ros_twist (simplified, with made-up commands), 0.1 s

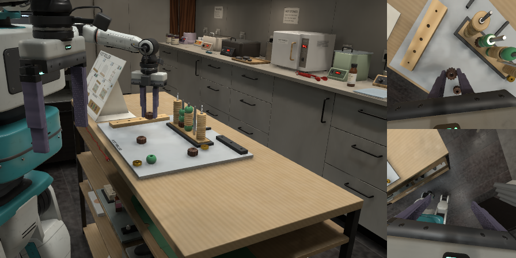R 318 -194 274, 0 0 -100, 0 -100 0, 128. L 255 528 94, 0 -1 -100, 100 -7 0, 34. Base. Camera 655 -749 493, -16 93 -32, 98 18 3

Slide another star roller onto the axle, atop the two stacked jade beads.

right_twist: {linear: {x: 0.000, y: 0.000, z: 0.000}, angular: {x: 0.00, y: 0.00, z: 0.00}}
right_gripper: {position: 0.128}
left_twist: {linear: {x: 0.153, y: 0.092, z: 0.137}, angular: {x: 0.00, y: 0.00, z: 0.00}}
left_gripper: {position: 0.024}
cmd_vel: {linear: {x: 0.000, y: 0.000}, angular: {z: 0.00}}
